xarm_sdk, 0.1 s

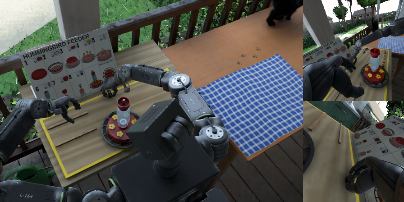R 658 -114 30, 0 0 -100, 54 84 0, 24, tips 13 21 105, 20 57 106, 5 58 106, -8 34 56, -18 33 50. L 467 122 278, -32 -39 -87, -77 64 0, 50, tips 13 -8 104, 20 -71 105, 5 -71 105, -8 -34 55, -18 -33 50. Base. Camera -196 277 1281, 47 -36 -81, -51 -85 8
right.set_servo_cartesian([658.2, -113.7, 29.7, 180.0, -0.1, 147.1])
right.set_gripper_position(249)
right.move_thumb(12.9, 21.2, 104.6)
right.move_index(20.0, 57.0, 105.7)
right.move_middle(4.9, 57.9, 105.5)
right.move_ring(-8.2, 33.9, 55.6)
right.move_little(-18.2, 32.9, 50.1)
left.set_servo_cartesian([467.1, 122.1, 277.7, -179.9, -30.0, -129.8])
left.set_gripper_position(527)
left.move_thumb(12.9, -8.0, 104.1)
left.move_index(19.7, -70.7, 105.5)
left.move_middle(5.4, -70.5, 104.9)
left.move_ring(-8.1, -33.8, 55.2)
left.move_little(-17.9, -33.0, 50.0)
base.move(0.0, 0.0, 0.0)

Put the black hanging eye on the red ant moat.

right.set_servo_cartesian([658.1, -113.7, 27.3, 180.0, 0.1, 147.1])
right.set_gripper_position(159)
right.move_thumb(12.9, 25.2, 104.6)
right.move_index(20.0, 51.0, 105.7)
right.move_middle(4.9, 51.9, 105.5)
right.move_ring(-8.5, 33.5, 55.8)
right.move_little(-18.0, 32.2, 49.7)
left.set_servo_cartesian([467.2, 122.2, 277.7, -179.9, -30.0, -129.8])
left.set_gripper_position(526)
left.move_thumb(13.0, -7.7, 104.1)
left.move_index(20.3, -70.9, 104.7)
left.move_middle(5.4, -70.7, 104.9)
left.move_little(-17.7, -33.0, 50.1)
base.move(-0.1, 0.0, 0.0)
